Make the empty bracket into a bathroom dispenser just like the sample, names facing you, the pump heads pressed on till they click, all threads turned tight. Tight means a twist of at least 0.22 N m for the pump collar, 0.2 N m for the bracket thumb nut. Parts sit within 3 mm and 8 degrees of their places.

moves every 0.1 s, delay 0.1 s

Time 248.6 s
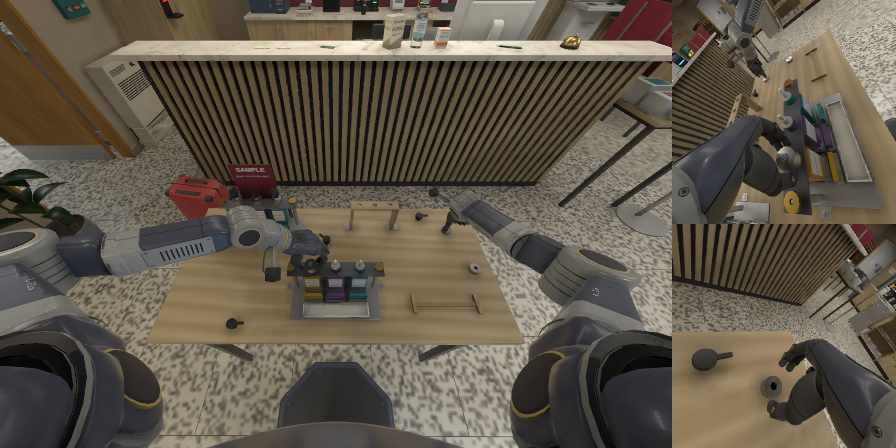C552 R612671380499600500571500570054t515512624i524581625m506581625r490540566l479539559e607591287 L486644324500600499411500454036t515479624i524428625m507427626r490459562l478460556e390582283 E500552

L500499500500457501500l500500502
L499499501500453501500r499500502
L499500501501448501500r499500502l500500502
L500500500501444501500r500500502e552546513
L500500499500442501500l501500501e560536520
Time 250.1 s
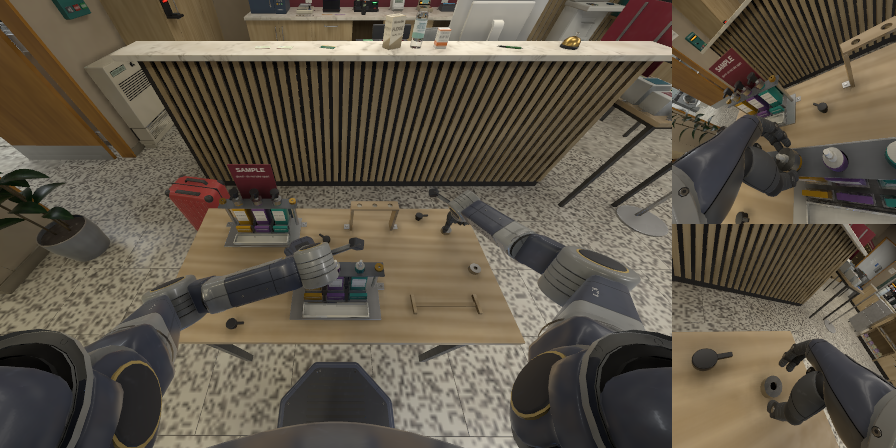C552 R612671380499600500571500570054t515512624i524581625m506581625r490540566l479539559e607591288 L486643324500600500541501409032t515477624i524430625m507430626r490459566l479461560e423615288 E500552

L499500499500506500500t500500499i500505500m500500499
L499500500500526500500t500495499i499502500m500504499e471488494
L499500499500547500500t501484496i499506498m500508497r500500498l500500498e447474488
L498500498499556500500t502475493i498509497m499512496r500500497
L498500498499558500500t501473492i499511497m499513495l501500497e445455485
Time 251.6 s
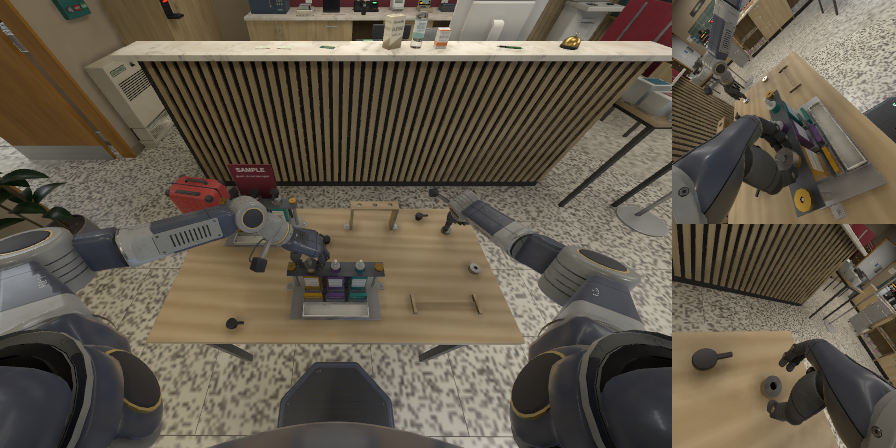C552 R612671380499600500571500570054t515512624i524581625m506581625r490540566l479539559e607591288 L486644324500600501401500512027t517475624i524433625m506432625r490459557l478460552e396581292 E500552

L500500500500555500500e538502535
L501500500500558500500
L501500499500559500500e549489537
L501500499500559500500e552481535
L501499499500555501500
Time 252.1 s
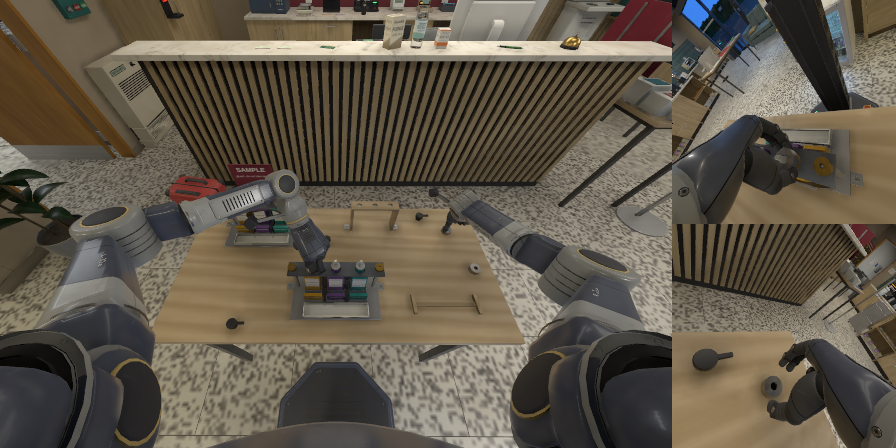C552 R612671380500600500571500570054t515512624i524581625m506581625r490540566l479539559e607591287 L485644324501600501460500592027t516475624i524434625m506432625r490458556l478459551e419577310 E500552

L502499499500534501500
hold
L500499499500502500500
hold
Lt498481495i499508498m500510497r500499500
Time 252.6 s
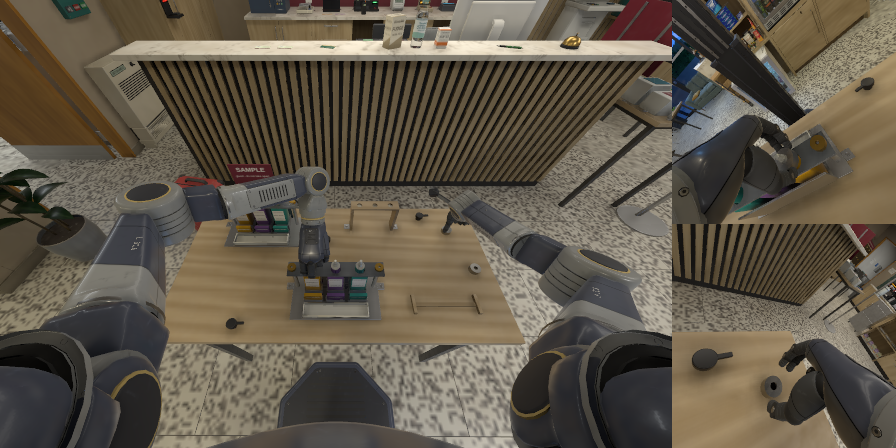C552 R612671380500600500571500570054t515512624i524581625m506581625r490540566l479539559e607591287 L485644324500600500500500600027t515474624i524434625m506432625r490458556l478459551e427576313 E500552

L501499499500499500500t500494499i499503499m500504499
L501499499500494500500t500501500i500499500m500499500r500501500e499499500
L500500499501474500500t500502500i500498500m500498500r500501500
L500500499501453500500t500503500i500497500m500497500e463508482
L499500499500444499500t500503500i500497500
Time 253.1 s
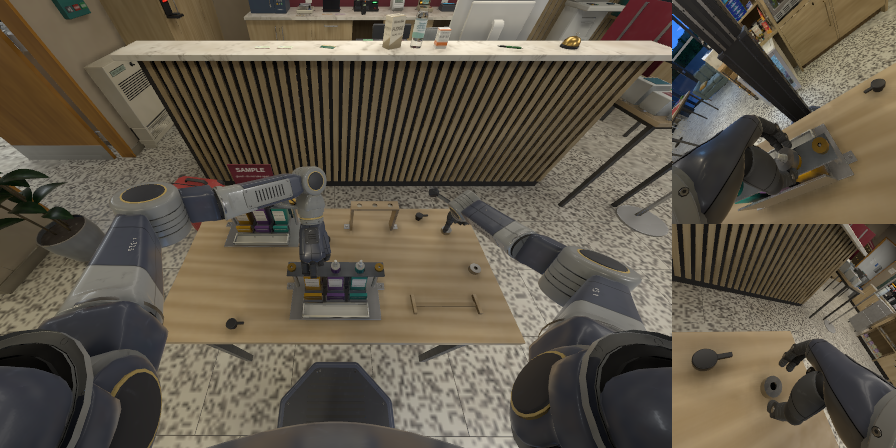C552 R612671380499600500571500570054t515512624i524581625m506581625r490540566l479539559e607591287 L485644324499600501473499596032t515477624i524431625m506429626r490458556l478459551e418578309 E500552

L499499499500442499500e453508468
L499499498500442499500
L499499498500443499500r500500501l500500501e460499465
L499499499500450499500i500499500r500500503
L499499499501458500500t500499500r500501503l501502505
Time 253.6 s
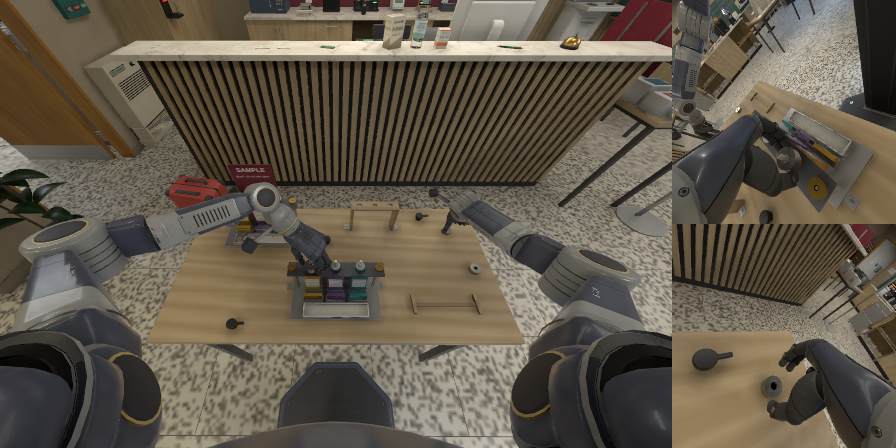C552 R612671380499600500571500570054t515512624i524581625m506581625r490540566l479539559e607591287 L486644324500600500402500521036t515479624i524429625m506428626r490458557l478459551e396579292 E500552

L500500499501462500500r500501506l500501504e486482489
L500500498500464500500i499500500r500501505l501501506e490490491
L500499497500466499500e494520484
L501499498500466499500r500500502l501501503e498541480
L499500500500463500500r500500502
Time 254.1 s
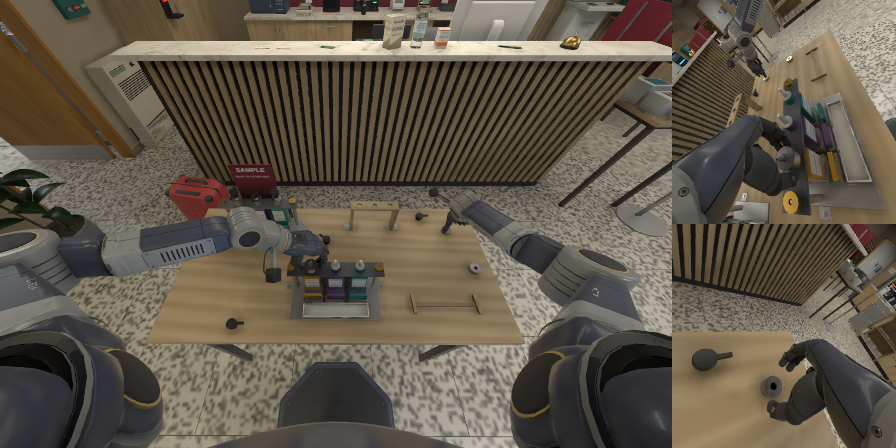C552 R612671380499600500571500570054t515512624i524581625m506581625r490540566l479539559e607591287 L486644324500600500412500453036t516479624i523428625m506428626r490460563l479461558e390583283 E500552

L499500500500458501500r500500502l500500501
L500499500501453501500
L500499501501448501500
L500500501500444501500r500500501
L499501499500442501500e561538517
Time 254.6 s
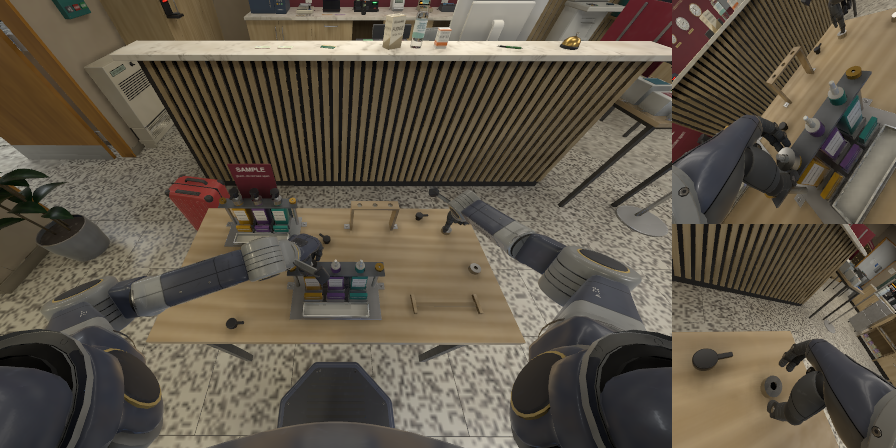C552 R612671380500600500571500570054t515512624i524581625m506581625r490540566l479539559e607591288 L486643325501600500479500402036t515479624i523428625m506427626r490460565l479461559e407609282 E500552

L499501498500445501500e558523521
L499501497500466501500
L499501497500488502500
hold
hold
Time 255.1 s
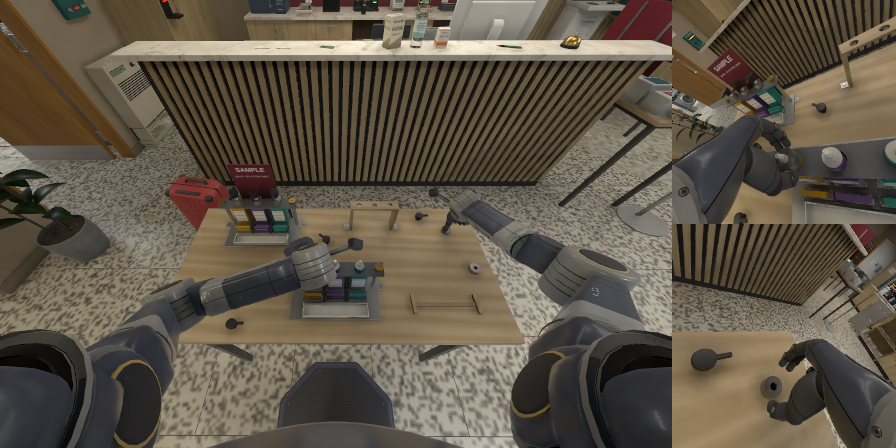C552 R612671380499600500571500570054t515512624i524581625m506581625r490540566l479539559e607591287 L486644324500600501542500409036t515479624i523428625m506427626r490460566l479461559e423616287 E500552

hold
hold
L500500499500501500500t500495500i500505500m500506499
L500499499500502500500
L499499499500502500500t500495500i500505500m500506500
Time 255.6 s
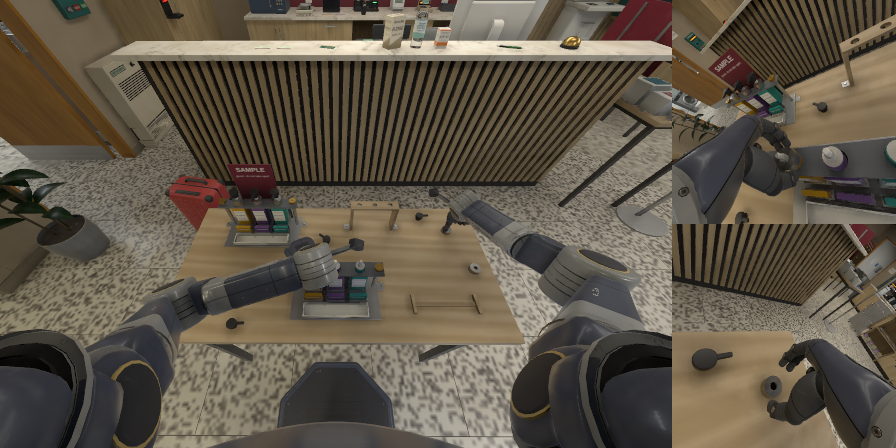C552 R612671380499600500571500570054t515512624i524581625m506581625r490540566l479539559e607591288 L486644324500600500541501409032t515477625i523430625m506430626r490460566l479461559e423616287 E500552

L499500499500506500500t500494498i500502499m500502499
L499500500500526500500t501484496i499506498m500506498r500500498l500500498e470487494
L499500500500547500500t502475493i499510497m500510496r500500497
L498499499500556500500t502474492i499512497m500511496l501500497e440463484
L499499498499558499500t501474492i499513497m500512496r500500497
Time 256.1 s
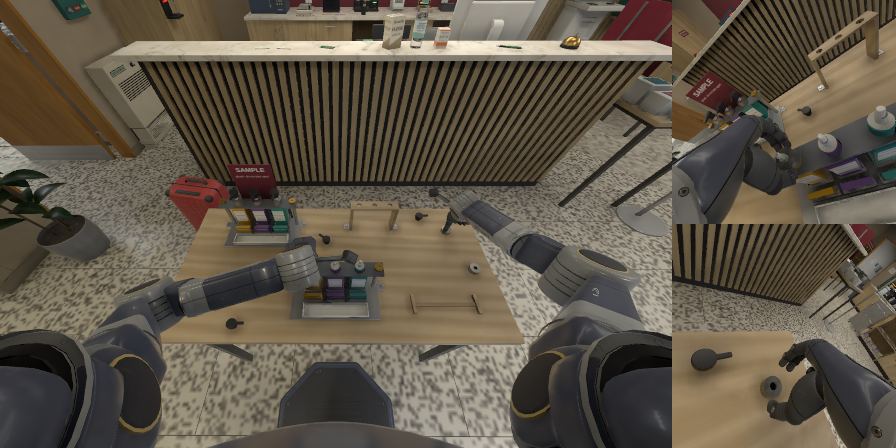C552 R612671380499600500571500570054t515512624i524581625m506581625r490540566l479539559e607591288 L486644325499600500493500400028t516475624i524431625m506432625r490460564l479461558e405606283 E500552

L499500498499554499500r500500497l501499498e456449494
L500500498500549499500l500500498
L500500499500544499500r500500497l500500498
L499499500500538499500
L499499500500534499500r500500497l500499498
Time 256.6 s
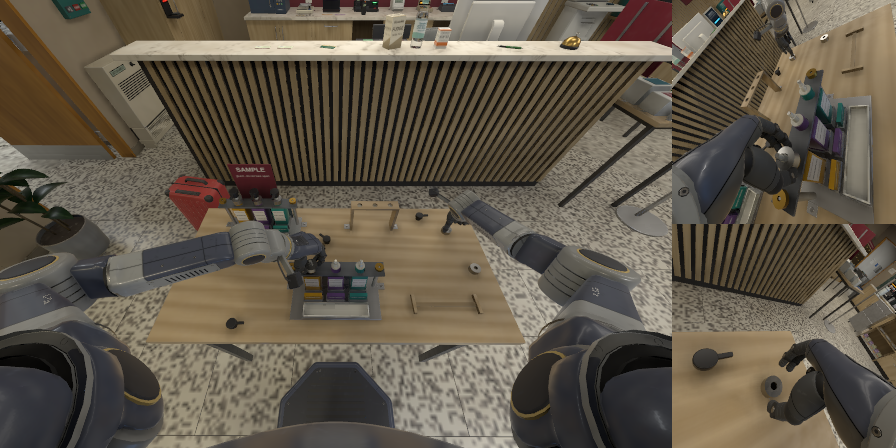C552 R612671380499600500571500570054t515512624i524581625m506581625r490540566l479539559e607591288 L486644324499600500415499447028t516475624i524432625m506432625r491460560l479460554e391578286 E500552

L500499500500533499500
L500499500500535500500e510510509
L500499500500538500500r499499499l500499498e514526508
L500500499500541499500
L500500499500547500500
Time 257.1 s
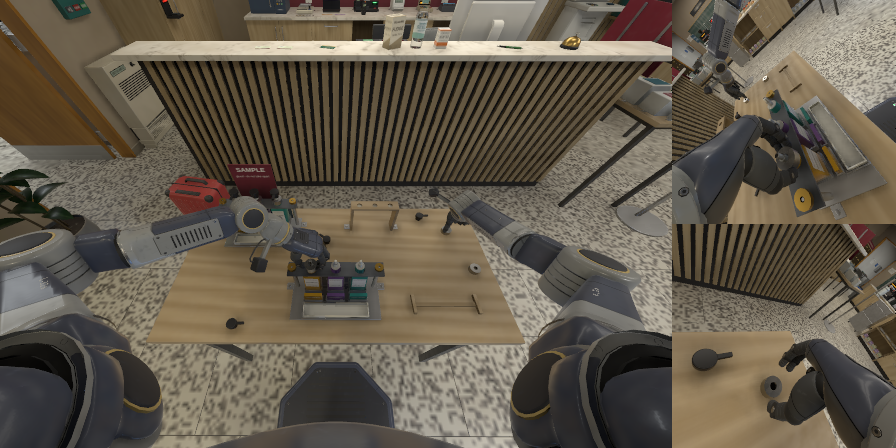C552 R612671380500600500571500570054t515512624i524581625m506581625r490540566l479539559e607591288 L486644324500600500401500512028t516475624i524432625m506432625r490460557l479459552e396582291 E500552

L500500499500554501500r500499499l500499499e538497537
L500500499500558500500
L500499499500559500500e549489537
L500499499500558501500r500498499e551481534
L500500499501554501500
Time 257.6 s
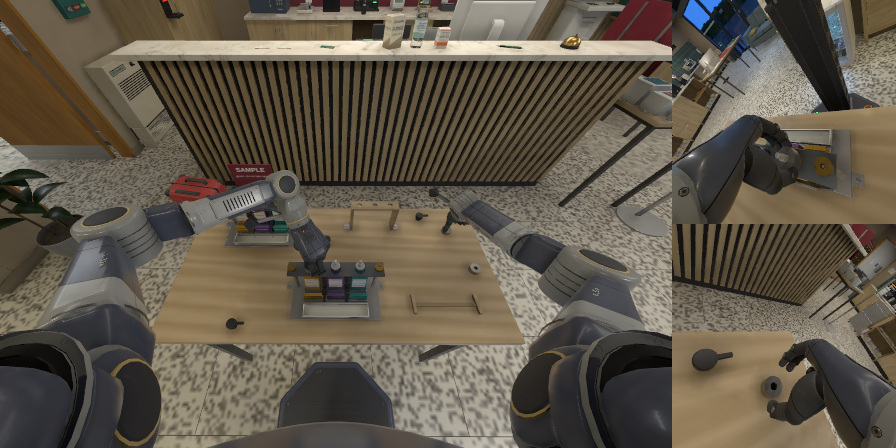C552 R612671380499600500571500570054t515512624i524581625m506581625r490540566l479539559e607591287 L486644324501600500460501592028t516475624i524432625m506432625r490458556l478458551e420578309 E500552

L500499499501534501500e530490514
L499499499501512501500
hold
hold
hold
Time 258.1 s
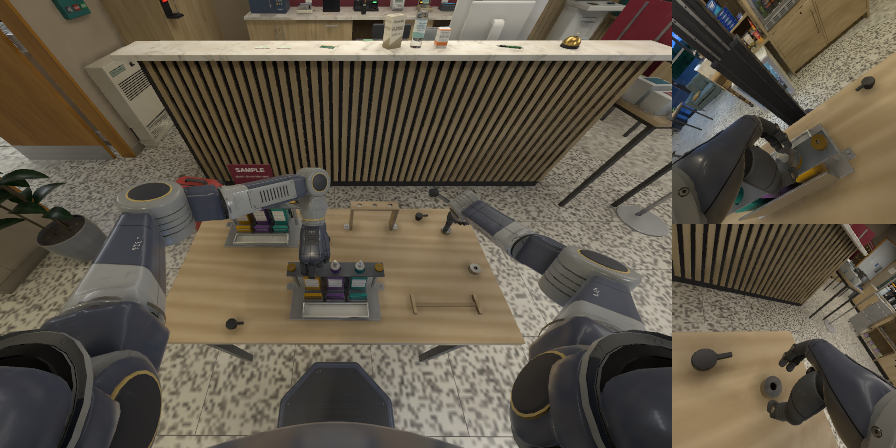C552 R612671380499600500571500570054t515512624i524581625m506581625r490540566l479539559e607591287 L486644324500600500500500600028t516475624i524432625m506432625r490457556l478458551e427576313 E500552

hold
L499499499500499500500t500487497i499506499m500506498
L499499499500494500500t500501500i500501500m500501500
L499500499501474500500t500502500i500499500m500499500
L499500499501453500500t500502500i500497500m500497500e463509482
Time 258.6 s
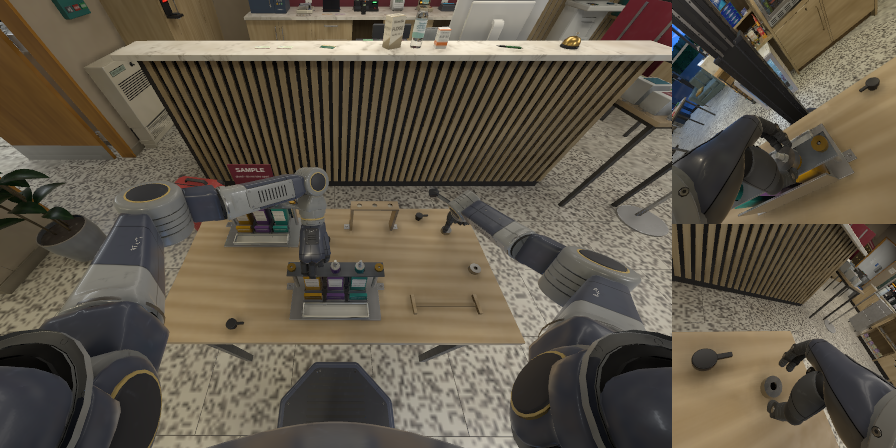C552 R612671380499600500571500570054t515512624i524581625m506581625r490540566l479539559e607591287 L486644324499600500482500598031t515478625i525431626m506431626r490457556l478458551e422577311 E500552

L498500500500444499500t501502500i500496500m500496500
L498499499500442499500e453508468
L499499499500441500500t500501500i500499500r500501502l500501501
L499499499500443500500r500502504l500501503e461499466
L500499498501451499500t499500500i499500500r500503505l501502506
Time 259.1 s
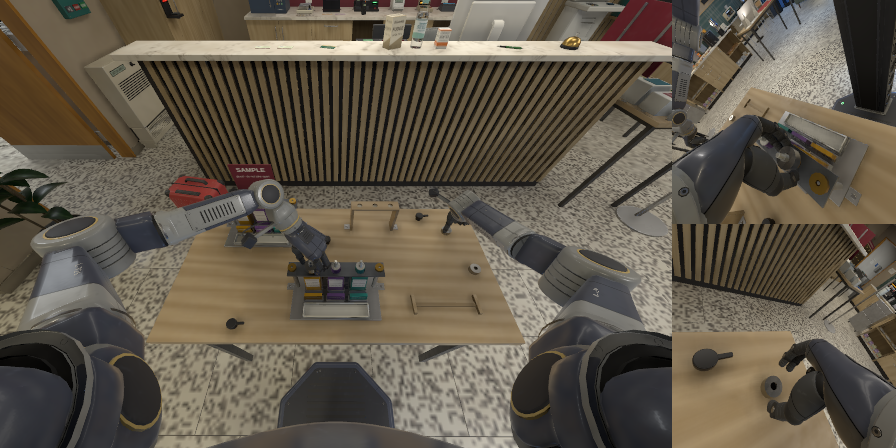C552 R612671380499600500571500570054t515512624i524581625m506581625r490540566l479539559e607591287 L486644324499600500405499530037t516479625i525427626m506427626r490458557l478459552e399580295 E500552

L500499499501458499500r500501506l500501504e479489480
L499500499501462500500
L499500498500464500500r500500504l500500502e490492490
L500500498500466499500e494520484
L501500498500466499500r500500502e499541480
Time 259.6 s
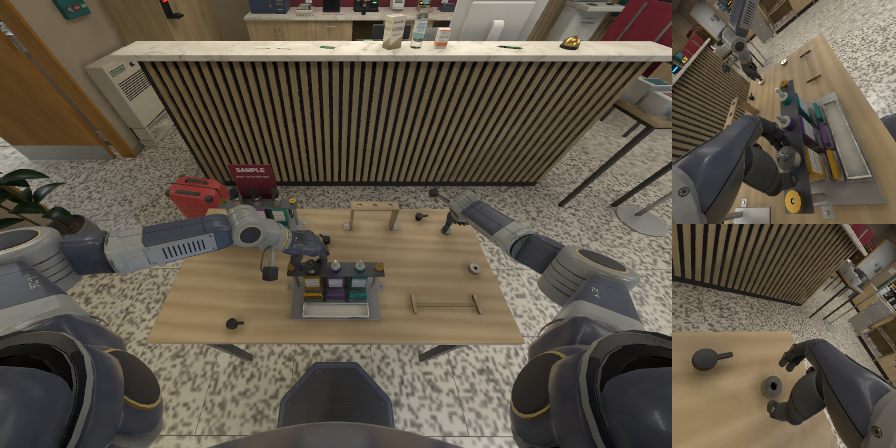C552 R612671380499600500571500570054t515512624i524581625m506581625r490540566l479539559e607591287 L485645324499600500409499459037t515479625i524427626m506427626r490460565l478460557e391579285 E500552

L500499499500463500500l500500502
L499499500501458501500r500500501
L500499501501453501500
L500499500501447500500l501501501
L500500500500443500500
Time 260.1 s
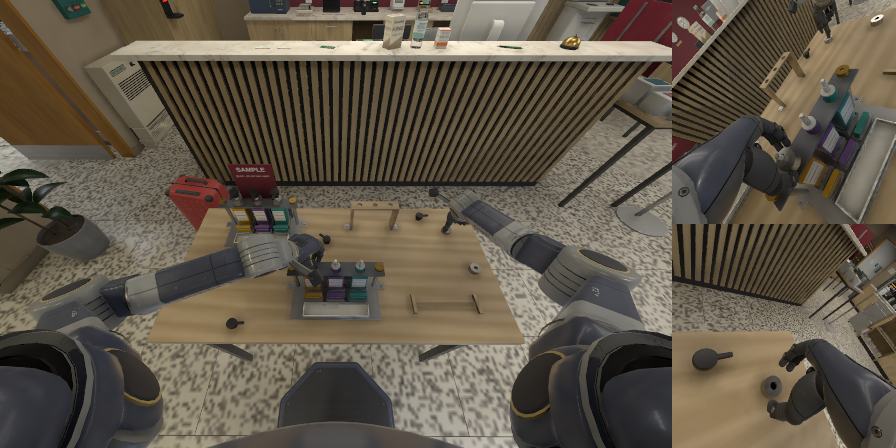C552 R612671380500600500571500570054t515512624i524581625m506581625r490540566l479539559e607591288 L486644325501600500469500405037t515479625i524427626m506427626r490460566l478460559e401605280 E500552

L499501499500442501500e561537518
L499501498499446502500e558522522
L499501497500466502500
L499501497500488502500
hold
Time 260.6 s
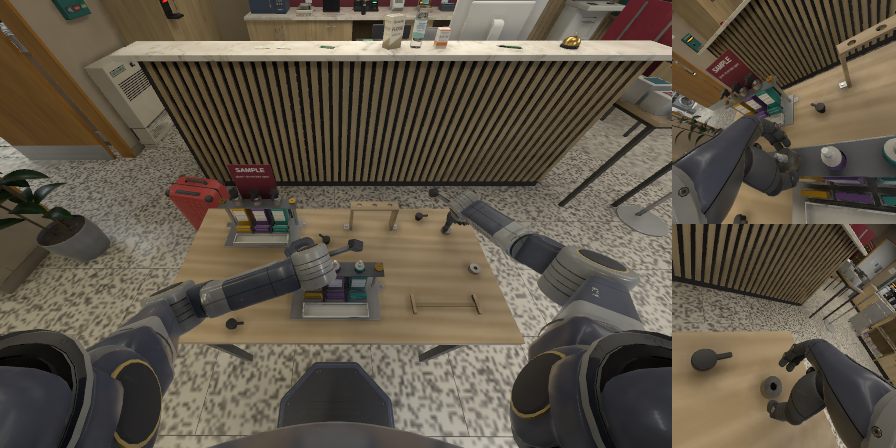C552 R612671380499600500571500570054t515512624i524581625m506581625r490540566l479539559e606591287 L485644324500600501542500409037t515479625i524427626m506427626r490460566l479461560e423617285 E500552

hold
L499500499500500500500
Lt500495500i500505500m500505500
L499500499500501500500t500494500i500506500m500506500
L499500499500502500500i500506500m500506500
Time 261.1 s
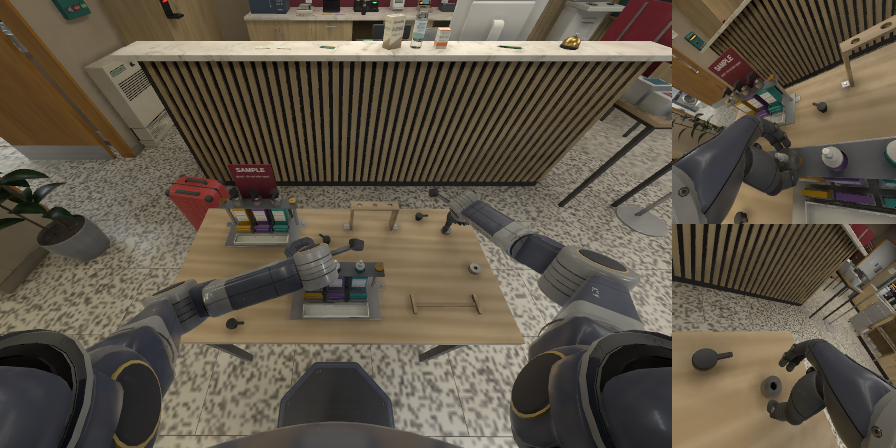C552 R612671380499600500571500570054t515512624i524581625m506581625r490540566l479539559e607591288 L486644324500600500542500409031t515477625i524431626m506430626r490460566l479461560e423617286 E500552

L499500499500502500500t500500499i500506500m500501499
L499500499500506500500t500493498i500503499m500504498
L499500499500526500500t501482496i499507498m500508497r500500497l500500498e470487496
L499500499500547500500t502475493i498510497m499512496
L498499499499557500500t501479494i499509497m499510496l501500497e440463485
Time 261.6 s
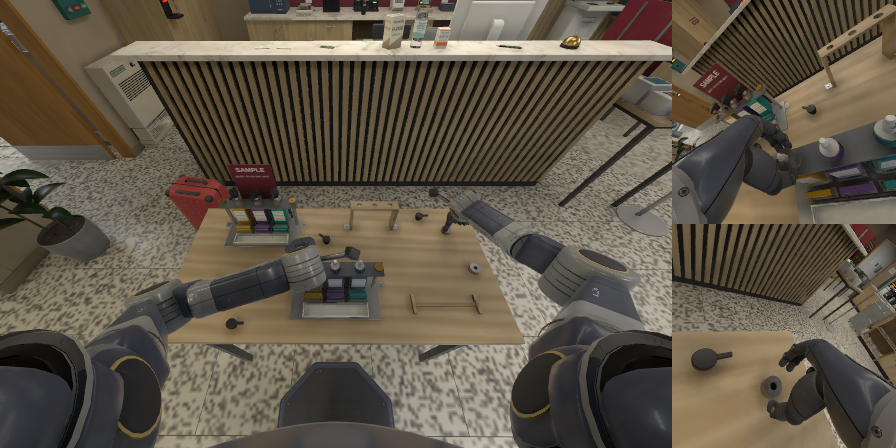C552 R612671380499600500571500570054t515512624i524581625m506581625r490540566l479539559e607591287 L486644325500600500504500400028t516475624i524433626m506432625r490460564l479461558e411611283 E500552

L498500498499558500500t501477493i499510497m499511496r500500497e445452488
L499500498500553499500t500475492i499512496m500513495l501499497
L499500498500549499500t500474492r500500497
L499500499500544499500r500500497l500500498
L499499500500538499500l500500498
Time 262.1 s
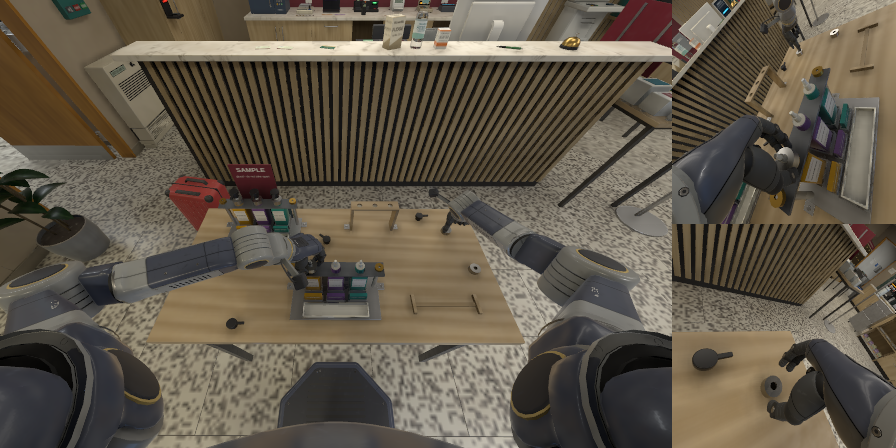C552 R612671380499600500571500570054t515512624i524581625m506581625r490540566l479539559e607591288 L486645324499600500419499441027t516475624i524433625m506432625r491460560l479460554e391584283 E500552

L499499500500534499500r500499497l500500498
L499499501500533500500
L499499501500535500500e510509510
L500499500500538499500r499499499l500499499e515527508
L500499499499541499500
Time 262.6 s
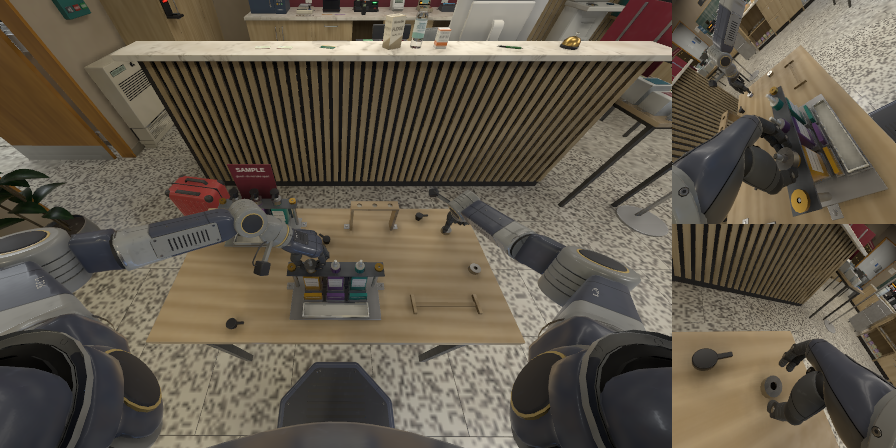C552 R612671380499600500571500570054t515512624i524581625m506581625r490540566l479539559e607591288 L485644324499600501400499504027t516475624i524433625m506432625r490459557l479460552e394580289 E500552

L500500499499547500500
L500500499500554500500t500474492r500499499l500499499e538500536
L501500499500558500500t499477493i498511497m500512496
L501499499500558500500t499474492i498512497m500513496r500499499e549489537
L500499499500558501500e551481534
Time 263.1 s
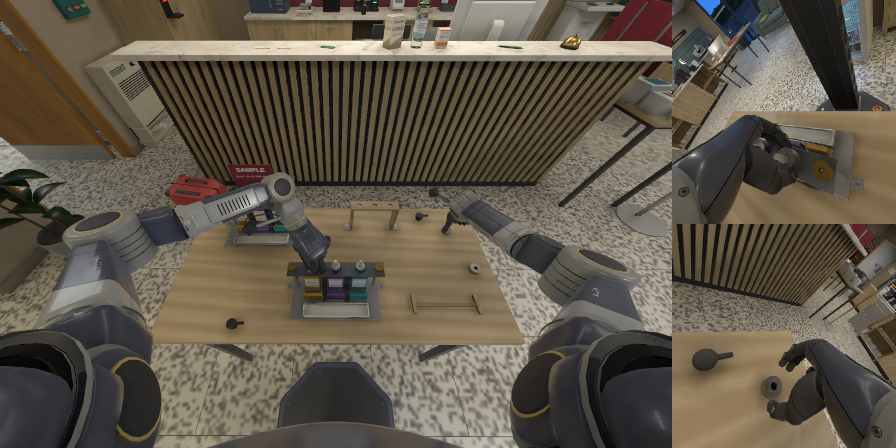C552 R612671380500600500571500570054t515512624i524581625m506581625r490540566l479539559e607591287 L486645324501600500450500587027t516475624i524433625m506432625r490458556l478458551e414581306 E500552

L500500499500554501500e548482527
L500499499500534501500
hold
L499499499501502500500
Lt500478493i498511497m499512496
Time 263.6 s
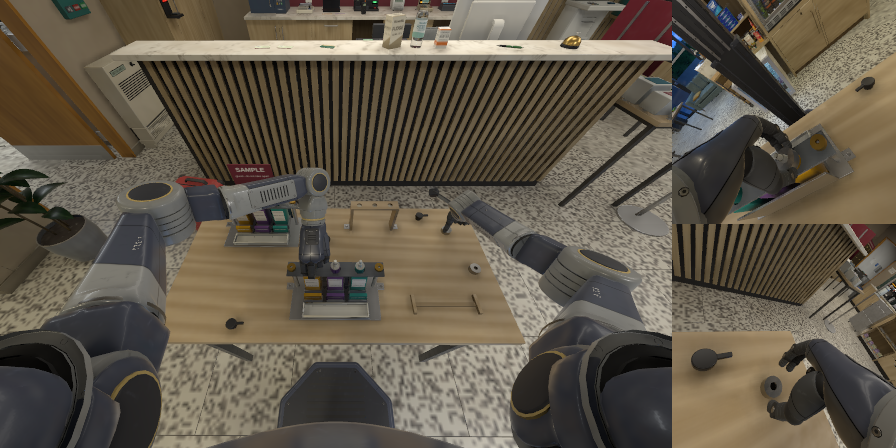C552 R612671380499600500571500570054t515512624i524581625m506581625r490540566l479539559e607591287 L486644324500600500500500600027t515475624i524433625m507431626r490457556l478458551e427576313 E500552

Lt500486496i499507498m500508497
L500499499500499500500t500495499i500502499m500503499
L500499499500494500500t500501500i500499500m500499500
L499500499501474500500t500502500i500498500m500498500e480505491
L499500499501453500500t500503500i500497500m500497500
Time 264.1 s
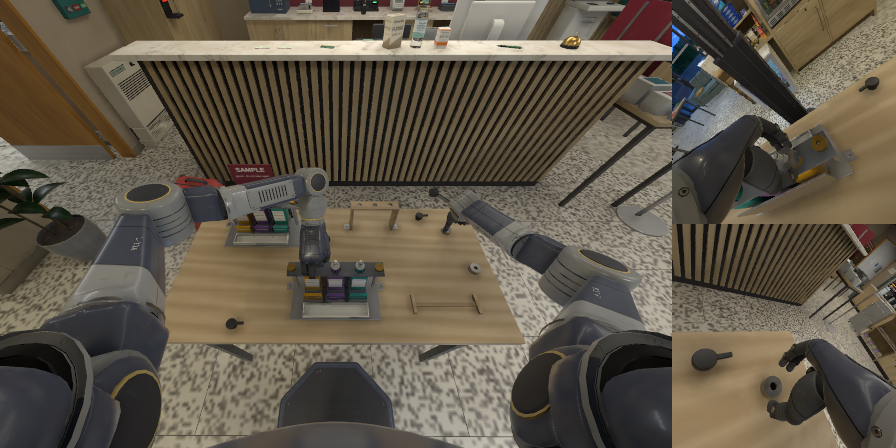C552 R612671380499600500571500570054t515512624i524581625m506581625r490540566l479539559e607591287 L486645324500600500483500598032t515477625i524431625m507430626r490457556l478458551e423577311 E500552

L498500499500444500500t500503500i500497500m500496500e453509473
L498499499500442499500i500497500m500498500
L499499499500442499500r500500501l500500501e455504465
L500499499501443499500r500500503l500502504
L499499499500450500500t500499500i499500500r500501504l500501503
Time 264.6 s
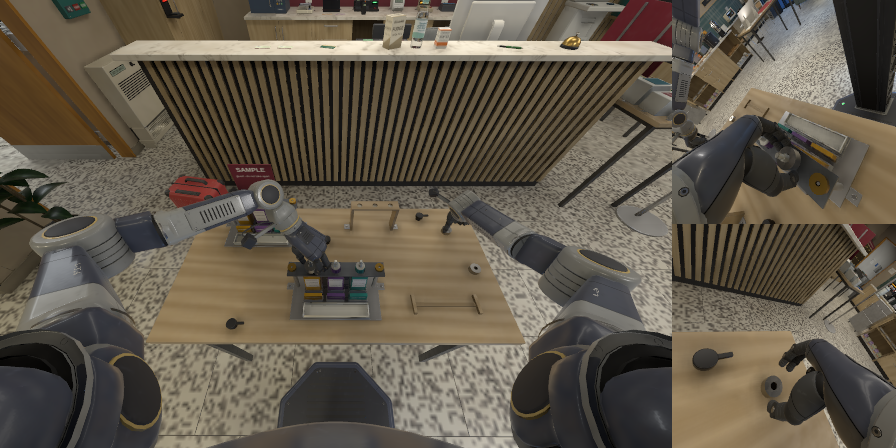C552 R612671380499600500571500570054t515512624i524581625m506581625r490540566l479539559e607591287 L486645324499600500405499530038t515480625i524427626m507427626r490458557l478459552e399580294 E500552

L499499499500458499500r500502507l501502505e480489481
L499500499501462500500m500501499r500501504l500500503
L500500498500464500500r500499503l500500503e490502486
L501500497500465499500r500500502l500500502e494530479
L500500498500465500500e500539480
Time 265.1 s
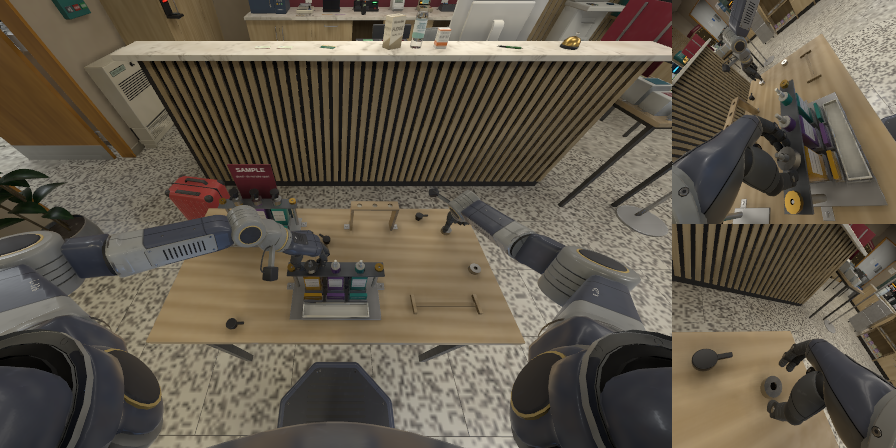C552 R612671380499600500571500570054t515512624i524581625m506581625r490540566l479539559e607591287 L486645324500600500409500458036t515479625i523427625m507428625r490458563l478460558e390581284 E500552

L499500499500462501500
L500499500501457500500r500501501l501500501
L500499501501452500500r500500502
L499500500500447501500r500500501
L499500500500443501500r500500501l500501501e554545513
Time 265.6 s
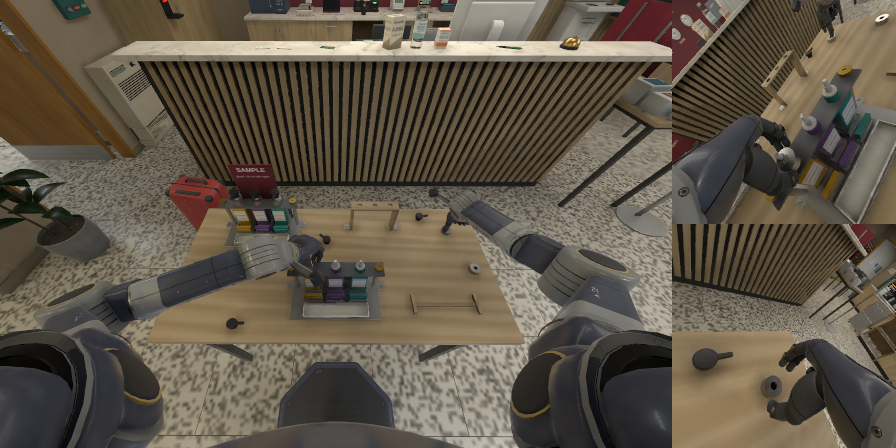C552 R612671380500600500571500570054t515512624i524581625m506581625r490540566l479539559e607591288 L486645325501600500471500404036t515479625i523427625m507428625r490459566l479460559e403607278 E500552

L500500499500442501500
L499501498500447501500e559526517
L499502496499468502500
L499501497
L498500498500499501500
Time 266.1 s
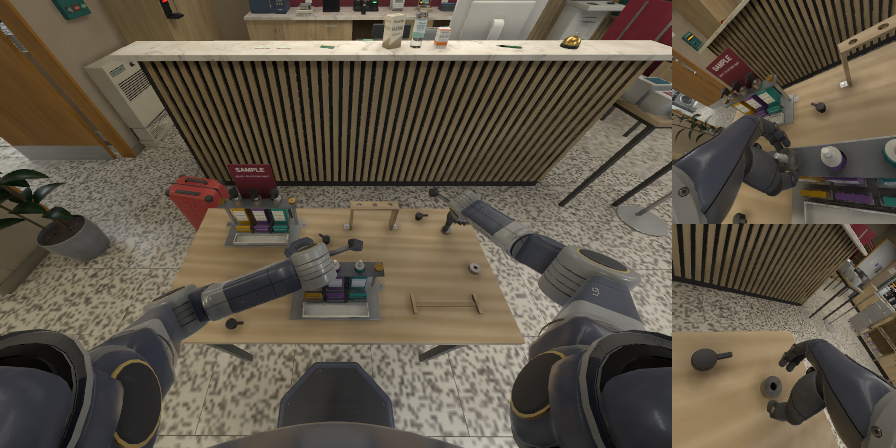C552 R612671380499600500571500570054t515512624i524581625m506581625r490540566l479539559e606591287 L486644324500600500542500409036t515479625i523427625m507428625r490460566l479461560e424618284 E500552

hold
hold
L500500499500501501500t500494500i500505500m500505500
L500500500500502500500
L499500500500502500500i500505500
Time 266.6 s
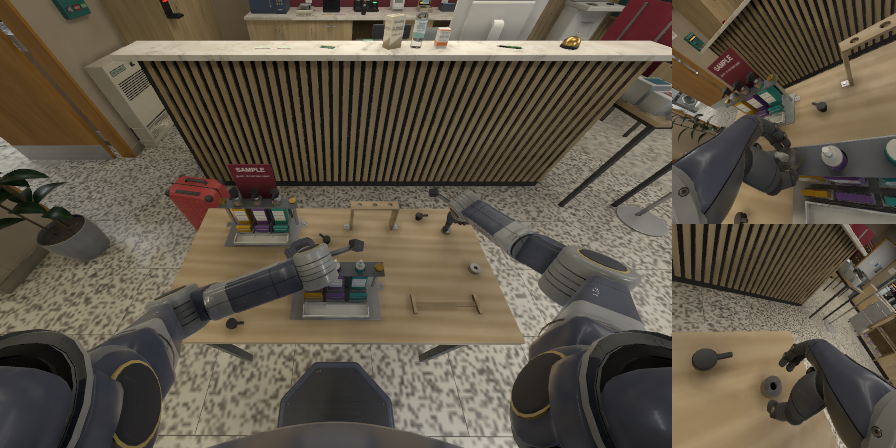C552 R612671380499600500571500570054t515512624i524581625m506581625r490540566l479539559e607591288 L486644324500600501541500409031t515477625i523430626m507430625r490460566l479461560e424618284 E500552

L498500499500502500500t500494498i500503499
L499500498500503500500t502480494i499508497m499508497r500500498l500499498
L500500499500506500500t503469489i498514496m499513495r500500497l501500497
L499500500500524500500t503466487i498516495m499516493
L499499500500545500500t502474492i499513497m500512496r500500497l501499497e451478487
